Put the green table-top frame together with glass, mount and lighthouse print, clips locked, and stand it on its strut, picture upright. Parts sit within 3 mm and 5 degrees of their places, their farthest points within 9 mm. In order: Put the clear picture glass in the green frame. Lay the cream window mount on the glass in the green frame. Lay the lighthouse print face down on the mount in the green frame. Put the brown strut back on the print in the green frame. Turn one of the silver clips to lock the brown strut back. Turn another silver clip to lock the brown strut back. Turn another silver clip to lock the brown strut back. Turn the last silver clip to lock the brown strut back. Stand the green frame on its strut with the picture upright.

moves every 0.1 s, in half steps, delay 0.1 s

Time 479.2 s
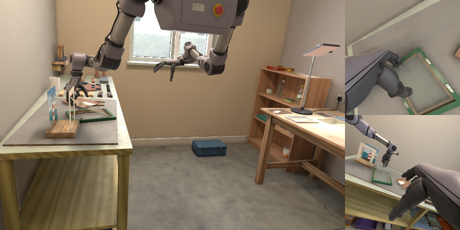C516 R490556661460589479410458493096t515488623i526605624m505606625r484606622l460602603e560529602 L377592605544586527573448545068t515493624i524410625m505411624r489460566l473462559e431525544

L492560494487500524500
L497546497484500527500i500502500
L501536501482498528500i500503500
L503526503485500528500i500503500
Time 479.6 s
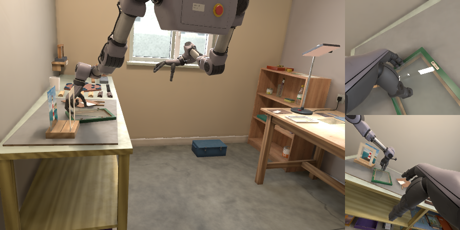C516 R490556661460589479410458493096t515488623i526605624m505606625r484606622l460602603e559529602 L375604604530594518580465549067t515494624i524410625m505412625r489460566l473462559e434523550

L503518503487500524500i500502500
L501510501491500517500
L497500500496500510500i500502500
L494500494
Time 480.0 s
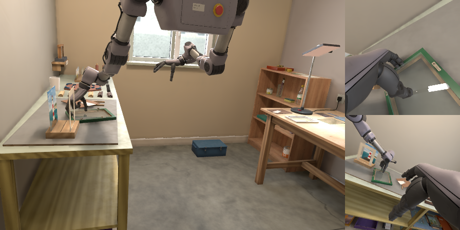C516 R490556661460589479410458493096t515488623i526605624m505606625r484606622l460602603e559529602 L375608604517598510584480551066t515494624i524412625m505413625r489460566l473462559e437521556

L490500493i500501500
L486500494
L492500494
L497500497
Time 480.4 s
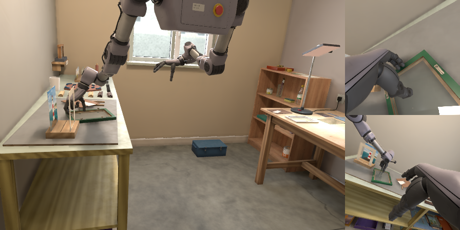C516 R490556661460589479410458493096t515488623i526605624m505606625r484606622l460602603e559529602 L372608603515598509584482552066t515494624i524413625m505413625r489460566l473462559e436521556

hold
hold
L500472497499502501500
L502444493497506503500t500498500i500502500m500502500
